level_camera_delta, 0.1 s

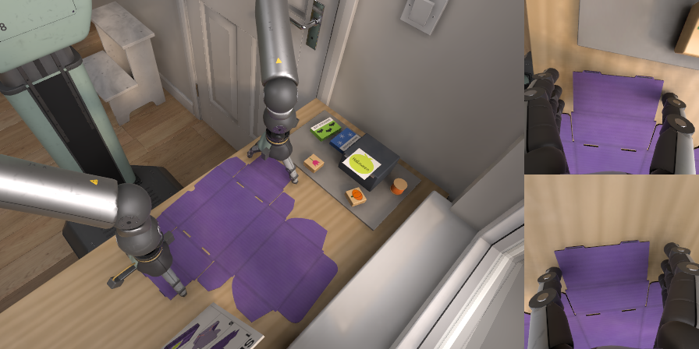R -204 809 268, -5 100 6, -76 -8 65, 126, tips 0 -78 144, 23 74 147, 0 74 147, -23 74 147. L 74 809 587, 2 99 14, 76 7 -64, 126, tips 0 78 144, 23 -74 147, 0 -74 147, -23 -74 147. Base. Camera 1608, 4 83 56, 100 -5 0

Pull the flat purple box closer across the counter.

R479501520501501501500t500502501i500500500m500500500r500500500 L483501518501502501500t500496502 B500500500
